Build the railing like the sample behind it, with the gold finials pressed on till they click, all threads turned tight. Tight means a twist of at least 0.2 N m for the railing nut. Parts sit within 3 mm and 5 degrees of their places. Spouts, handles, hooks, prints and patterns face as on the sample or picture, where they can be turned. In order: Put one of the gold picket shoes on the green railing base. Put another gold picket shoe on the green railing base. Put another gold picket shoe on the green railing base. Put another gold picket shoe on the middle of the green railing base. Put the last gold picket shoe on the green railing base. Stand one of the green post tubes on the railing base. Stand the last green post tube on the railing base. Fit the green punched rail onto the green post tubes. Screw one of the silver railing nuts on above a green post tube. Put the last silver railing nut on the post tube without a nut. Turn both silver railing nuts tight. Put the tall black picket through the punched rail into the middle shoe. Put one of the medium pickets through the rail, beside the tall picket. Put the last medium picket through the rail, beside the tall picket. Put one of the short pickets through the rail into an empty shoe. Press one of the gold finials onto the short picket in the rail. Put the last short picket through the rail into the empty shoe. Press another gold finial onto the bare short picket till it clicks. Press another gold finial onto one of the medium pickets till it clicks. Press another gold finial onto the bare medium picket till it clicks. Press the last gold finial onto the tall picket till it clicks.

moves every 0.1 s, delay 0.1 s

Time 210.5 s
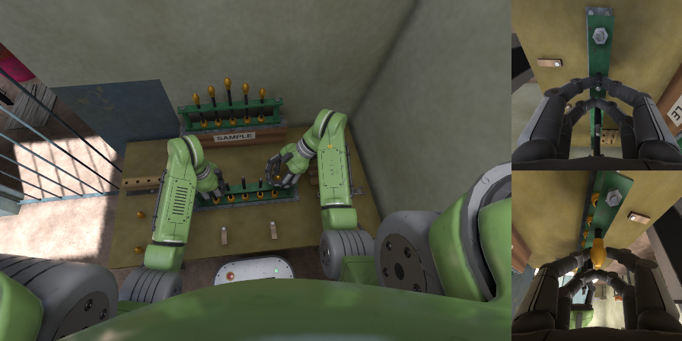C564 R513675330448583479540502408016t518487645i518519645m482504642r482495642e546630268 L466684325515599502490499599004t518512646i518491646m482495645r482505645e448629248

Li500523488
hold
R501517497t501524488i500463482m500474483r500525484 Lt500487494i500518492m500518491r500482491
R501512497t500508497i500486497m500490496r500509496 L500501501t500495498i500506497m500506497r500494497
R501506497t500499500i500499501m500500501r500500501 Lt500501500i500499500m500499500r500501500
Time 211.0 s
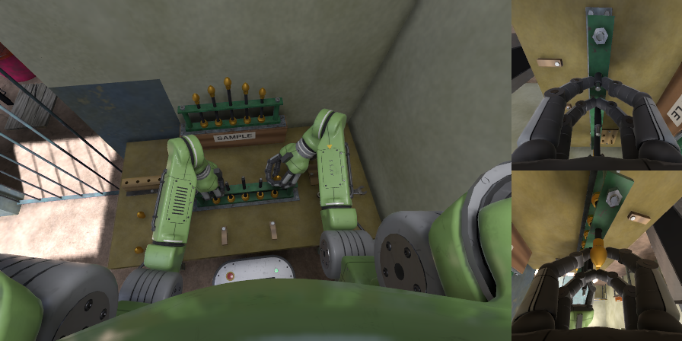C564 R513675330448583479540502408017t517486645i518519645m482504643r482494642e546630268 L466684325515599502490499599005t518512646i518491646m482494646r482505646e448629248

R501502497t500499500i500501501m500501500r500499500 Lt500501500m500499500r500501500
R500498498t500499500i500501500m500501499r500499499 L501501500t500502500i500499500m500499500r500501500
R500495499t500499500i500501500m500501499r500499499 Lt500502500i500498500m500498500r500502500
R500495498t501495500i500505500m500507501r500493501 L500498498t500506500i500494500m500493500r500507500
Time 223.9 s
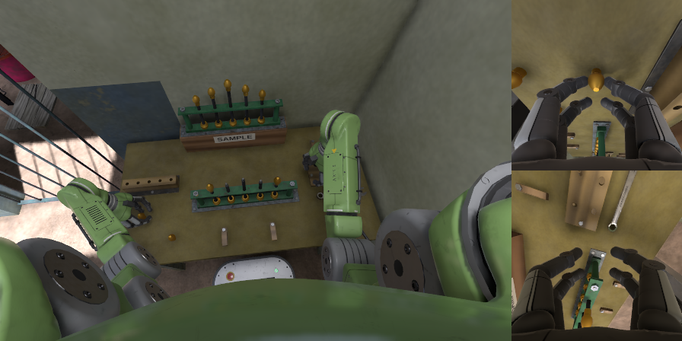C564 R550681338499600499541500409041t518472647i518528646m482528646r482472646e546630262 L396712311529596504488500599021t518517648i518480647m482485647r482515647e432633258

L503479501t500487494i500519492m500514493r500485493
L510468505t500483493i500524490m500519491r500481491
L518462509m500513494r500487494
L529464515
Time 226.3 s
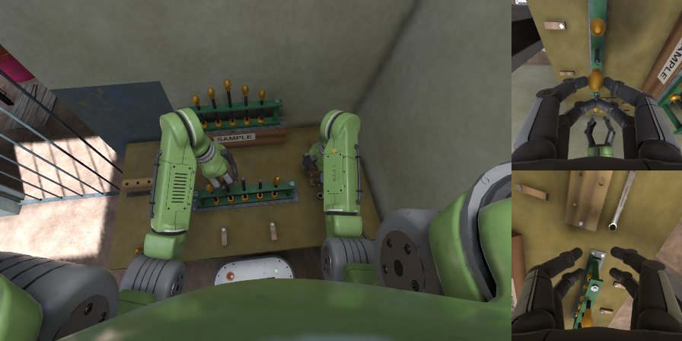C564 R550681338499600499541500409041t518472647i518528646m482528646r482472646e546630262 L478660326529596503490500599018t518515647i518481646m482494643r482506643e449627252

hold
hold
hold
L500506499
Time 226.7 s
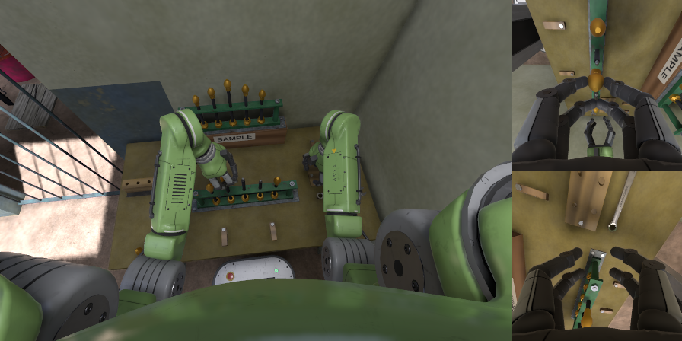C564 R550681338499600499541500409041t518472647i518528646m482528646r482472646e546630262 L478660326529596503490500599018t518515647i518481646m482494643r482506643e449627252

L501511500
L501511500
L500510500
L500508499
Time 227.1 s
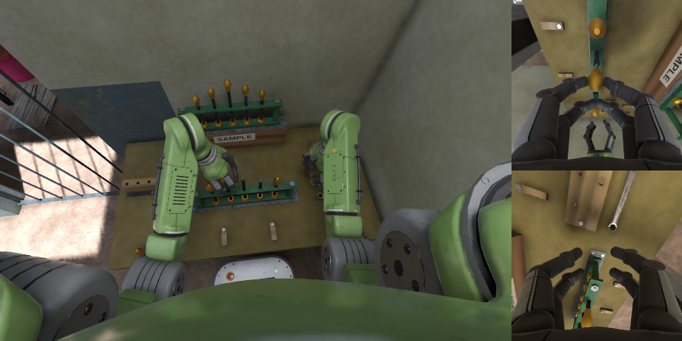C564 R550681338499600499541500409041t518472647i518528646m482528646r482472646e546630262 L479665326529596503490500599018t518515647i518481646m482494643r482506643e449629252

L500505499
L500505499
L499505499
hold
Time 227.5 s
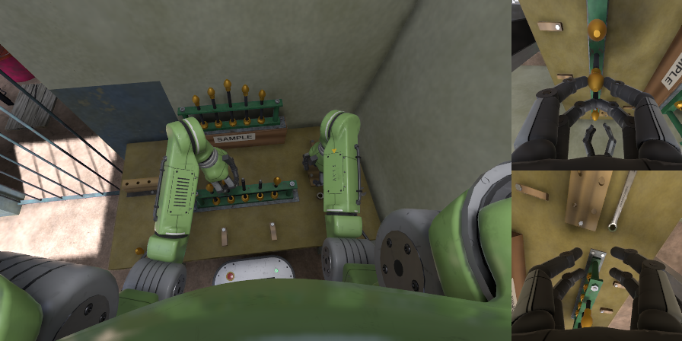C564 R550681338499600499541500409041t518472647i518528646m482528646r482472646e546630262 L479668326529596503490500600018t518515647i518481646m482494643r482506643e448630251

L500500499
hold
hold
hold
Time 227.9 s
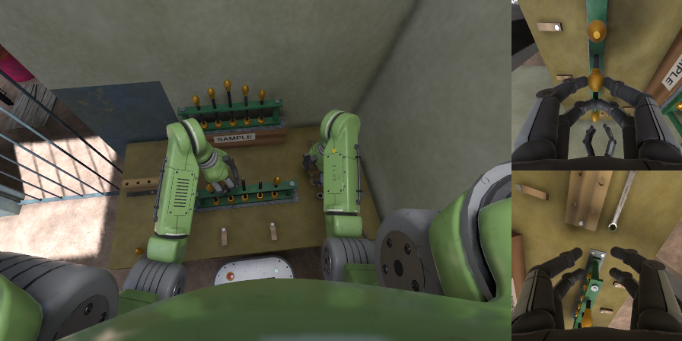C564 R550681338499600499541500409041t518472647i518528646m482528646r482472646e546630262 L479668326529596503490500599018t518515647i518481646m482494643r482506643e448630251

L500502499t500481491i500528487m500515492r500485492
L500504499t500471484i500541476m500527482r500473482
L500505499t500468481i500545471m500532477r500468477
L500506499t500468481i500546471r500468477
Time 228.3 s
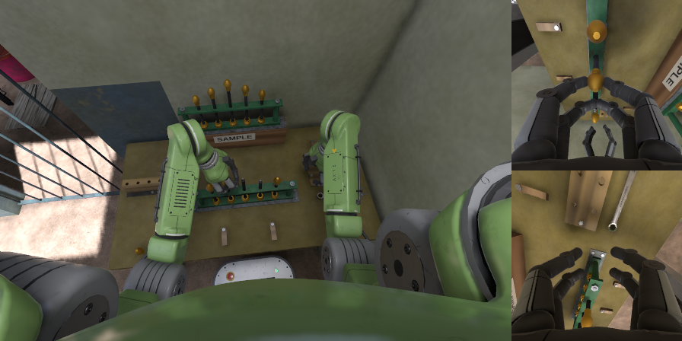C564 R550681338499600499541500409041t518472647i518528646m482528646r482472646e546630262 L479669326529596503490500600017t518514646i518481646m482495642r482505642e448631251

L500510498
L500514498
L499518497
L499520497499500500500
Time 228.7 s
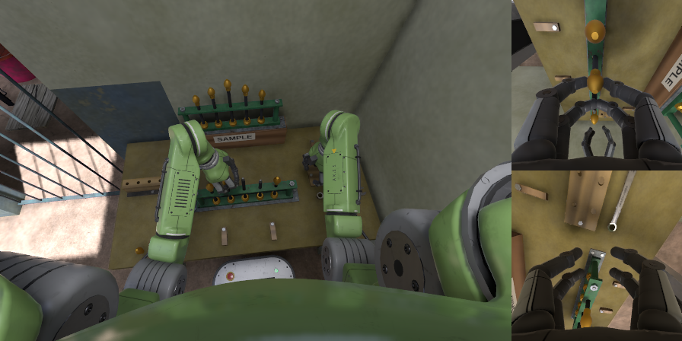C564 R550681338499600500541500409041t518472647i518528646m482528646r482472646e546630263 L479670328529596504490499599016t518513645i518481645m482495642r482505642e448631252

L500519497
L500519497
Li500545474
hold
L499518497t501476488i500536483m500525484r500475484
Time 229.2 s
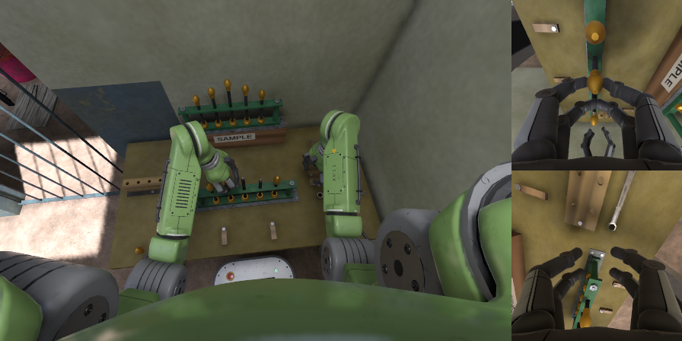C564 R550681338499600500541500409041t518472647i518528646m482528646r482472646e546630263 L479671328528596505490498599016t518513645i518481644m482495642r482505642e448631252

L499513497t500491497i500514497m500509496r500491496
L499507497t500501500i500501501m500500501r500500501
L500503498t500501500i500500501m500499500r500501500
L500499498t500501500i500499500m500499499r500501499
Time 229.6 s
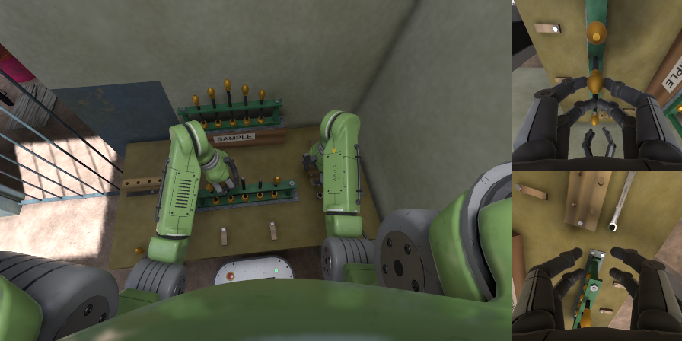C564 R550681338499600500541500409041t518472647i518528646m482528646r482472646e546630263 L479671327528596503490499599020t517516645i518480645m482493644r482506644e448631252

L500496498t500502500i500499500m500499499r500501499
L500496498t500505500i500495500m500493501r500507501
L500495498t501513500i500487500m500482502r500518502
L499494498t501517501i500483501m500476503r500524503
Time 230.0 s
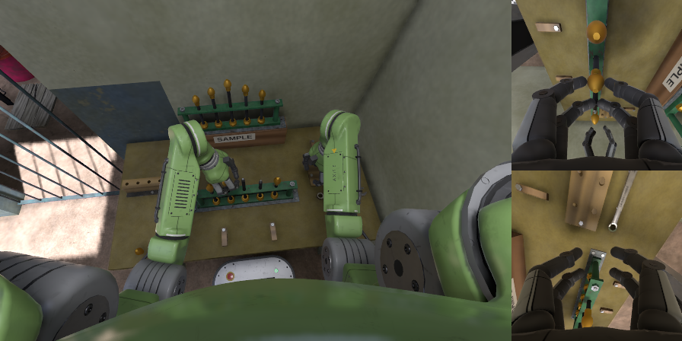C564 R550681338499600499541500409041t518472647i518528646m482528646r482472646e546630262 L479670326529596503490500599028t518520645i518476646m482489643r482511644e448631251

L497488500m500480502r500520502
L492482501i500495500m500487501r500513501
L478486503i500501500m500494501
L464494503t500501500
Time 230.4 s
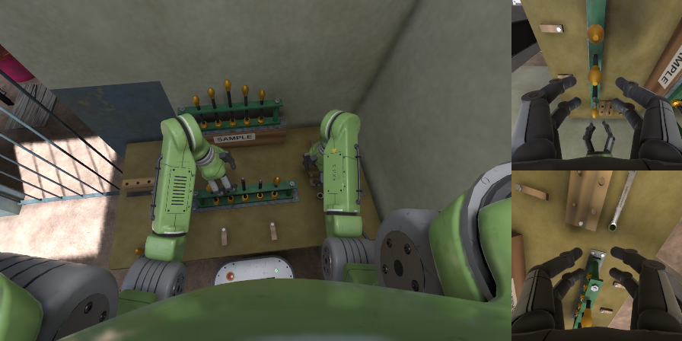C564 R550681338499600499541500409041t518472647i518528646m482528646r482472646e546630262 L476664327529596503490499599057t518535646i518462646m482466646r482534646e448629252

L454502501
L449509499500499500500m500499500
L449516496
L450520494
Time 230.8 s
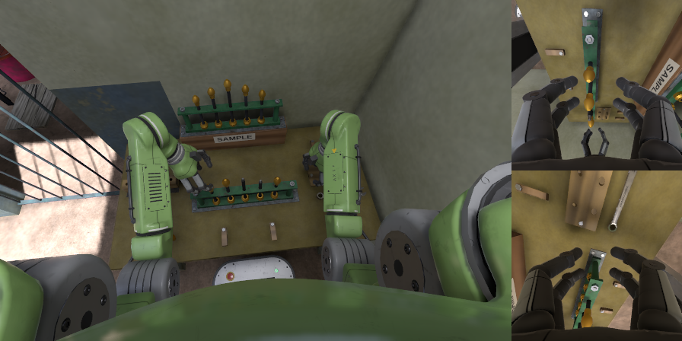C564 R550681338499600499541500409041t518472647i518528646m482528646r482472646e546630262 L456666327530595503489500599056t518536646i518464647m482464647r482535646e447627252

L452523492
L453525490
L454526489500499501500
L454526487
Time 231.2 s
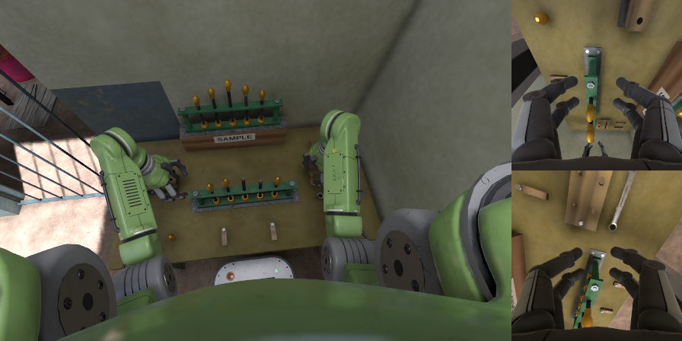C564 R550681338499600499541500409041t518472647i518528646m482528646r482472646e546630262 L434676324530595503489500599056t518536646i518464647m482464647r482535646e445628251

L455526484
L457526479
L461525473
L465524467500499501500
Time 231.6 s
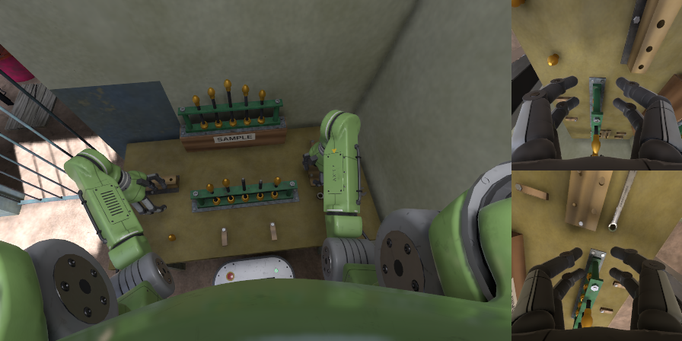C564 R550681338499600499541500409041t518472647i518528646m482528646r482472646e546630262 L415688316530595504488500599056t518536646i518464647m482464647r482535646e442630252

L472520460
L479517454
L486513450
L490511449
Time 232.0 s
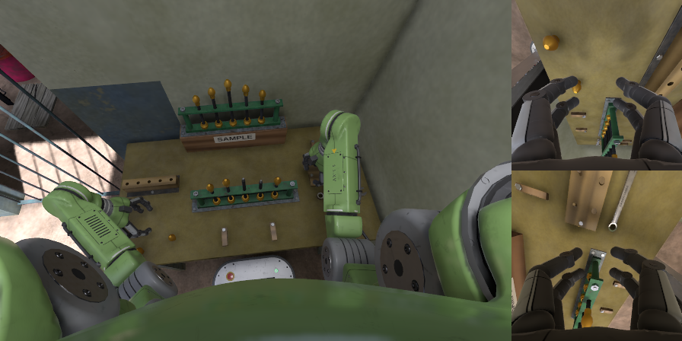C564 R550681338499600499541500409041t518472647i518528646m482528646r482472646e546630262 L404696299530595504487499599056t518536646i518464647m482464647r482535646e443631248

L493512453
L495514461
L497515477499500501500
L498516491
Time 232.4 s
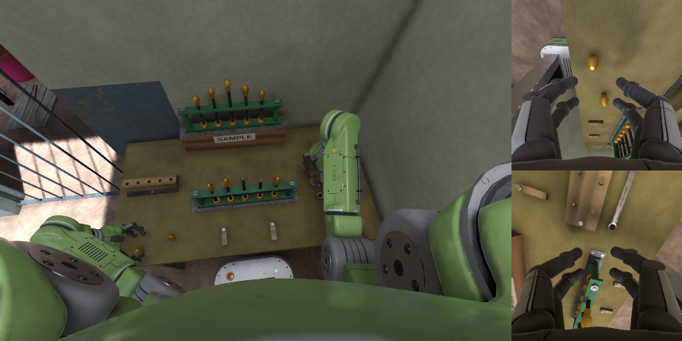C564 R550681338499600499541500409041t518472647i518528646m482528646r482472646e546630262 L400702281530595505487499599056t518536646i518464647m482464647r482535646e449631243

L499512497
L500506499
hold
L501500499
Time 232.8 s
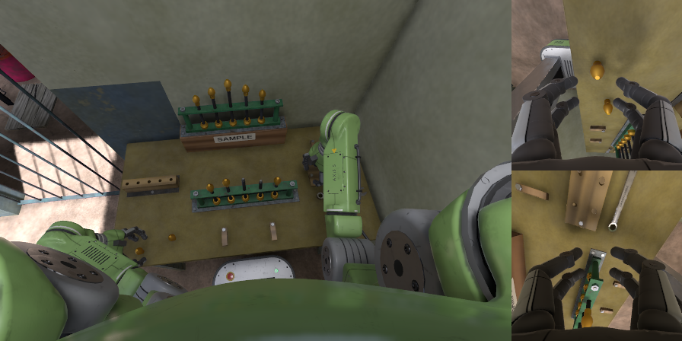C564 R550681338499600499541500409041t518472647i518528646m482528646r482472646e546630262 L400706279529596504487500599056t518536646i518464647m482464647r482535646e450632243

hold
hold
L501511499t500498500i500503500m500503500r500498500
L501520500t500492500i500508500m500508500r500492500
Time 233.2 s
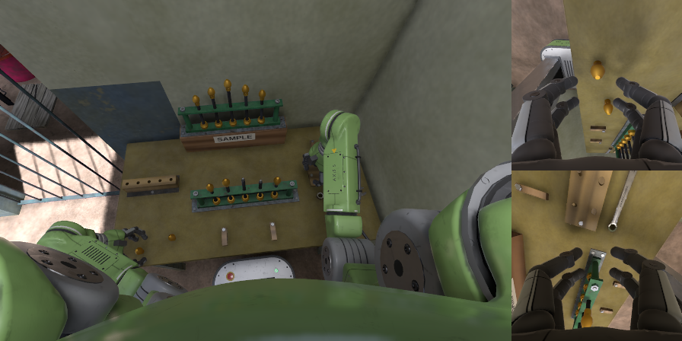C564 R550681338499600499541500409041t518472647i518528646m482528646r482472646e546630262 L400708279529596504487500599055t518535646i518465647m482464647r482535646e449633243

L500516500t500488500i500512500m500512500r500489500
L500507499t500488500i500512500m500512500r500489500
L501502499t500488500i500512500m500512500r500489500
Lt500488500i500512500m500512500r500489500
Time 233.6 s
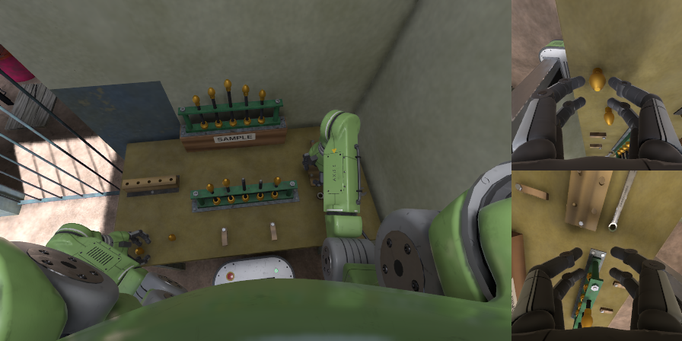C564 R550681338499600499541500409041t518472647i518528646m482528646r482472646e546630262 L400713279529595504487500599030t518522646i518476647m482476647r482524646e449634243

L500499499500501500500t500495500i500505500m500507500r500490500
L500498499t500501500i500500499m500506500r500496501
L501490502t500498499i500504499m500501500r500499500
L502480507t500491497i500512496m500508497r500494497
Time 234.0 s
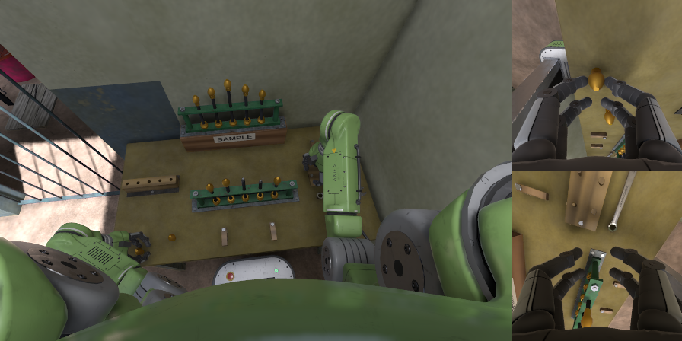C564 R550681338499600499541500409041t518472647i518528646m482528646r482472646e546630262 L400712279530595503488500599023t518519647i518480647m482486647r482515647e448634244

L507476520t500485495i500519493m500515493r500486493
L511476534t500482493i500525490m500519491r500481491
L515476542r500487494
L517475545
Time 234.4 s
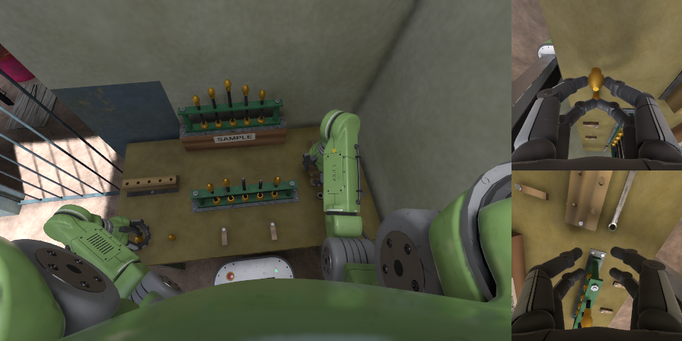C564 R550681338499600499541500409041t518472647i518528646m482528646r482472646e546630262 L404702291529596503488500599019t518516647i518481647m482495643r482506643e448632244

L522474543
L528473539
L533472534
L536470530
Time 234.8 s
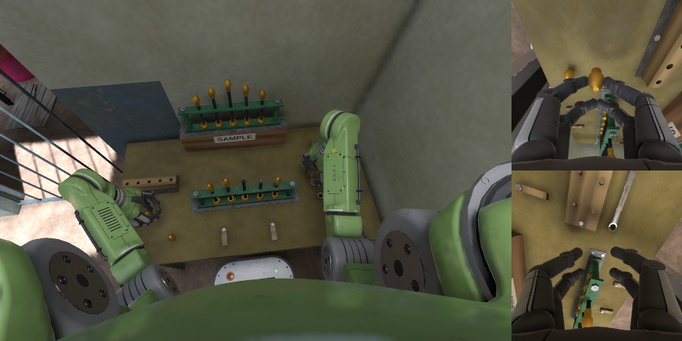C564 R550681338500600499541500409041t518472647i518528646m482528646r482472646e546630262 L415690309529596503488501599018t518516647i518481647m482495643r482506643e445631246

L539470527501501499500
L540470525
L541470523
L542471521
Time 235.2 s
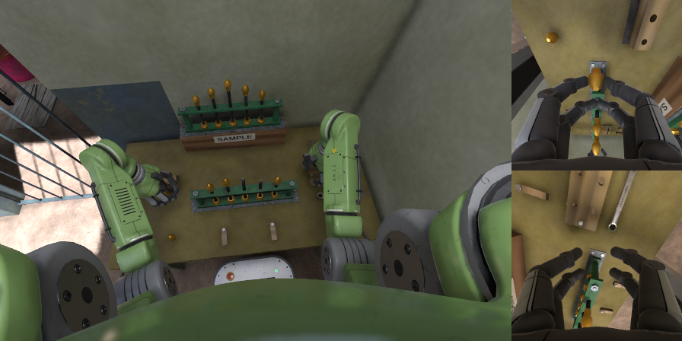C564 R550681338499600499541500409041t518472647i518528646m482528646r482472646e546630262 L431678321529596503489500599018t518516647i518481647m482495643r482506643e445629249

L543471520
L545472518
L546474516
L548476514
